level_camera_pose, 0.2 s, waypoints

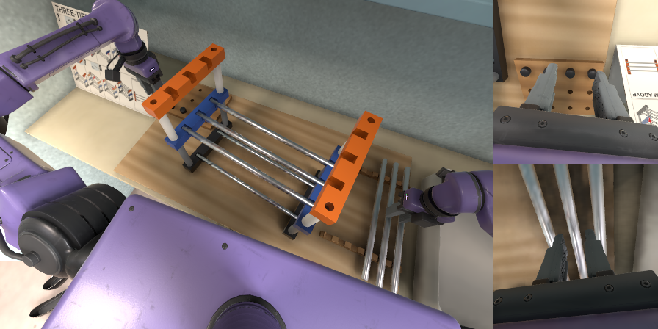R 431 564 116, 0 100 0, 91 0 -42, 27. L -291 459 479, 0 100 0, -83 0 55, 49. Base. Head 20 64. Camera 633, 0 90 44, 100 0 0
R608641279500600500591500458027 L427615370500600500417500555049 B500500500 E500500

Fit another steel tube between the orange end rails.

hold
